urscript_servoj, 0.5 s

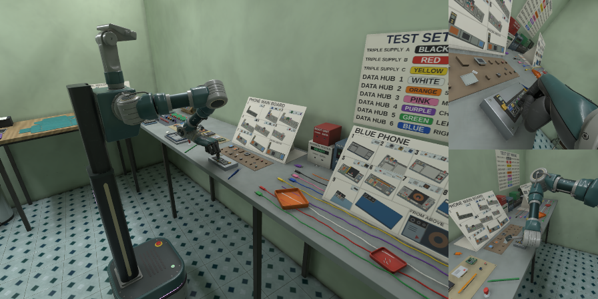R joints 99 25 -136 125 -121 112 -10, 425 -208 37, 18 -38 -91, 38 -82 42, 0, tips 21 44 80, 17 48 125, 6 43 75, -10 40 66, -22 38 60. Torso joints 693. Base. Camera -192 -1189 565, 51 76 -39, 82 -58 -5
servoj([1.7225, 0.4326, -2.3735, 2.1759, -2.1113, 1.9629, -0.1666])
rq_move(255)
set_thumb([0.021, 0.044, 0.080])
set_index([0.017, 0.048, 0.125])
set_middle([0.006, 0.043, 0.075])
set_ring([-0.010, 0.040, 0.066])
set_little([-0.022, 0.038, 0.060])
set_torso([0.693])
set_base([0.000, 0.000, 0.0000])

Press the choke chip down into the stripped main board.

servoj([1.7284, 0.4357, -2.3803, 2.1723, -2.1147, 1.9522, -0.1728])
set_index([0.016, 0.048, 0.125])
set_middle([0.006, 0.044, 0.075])
set_little([-0.022, 0.039, 0.060])
set_base([0.000, 0.000, -0.0001])
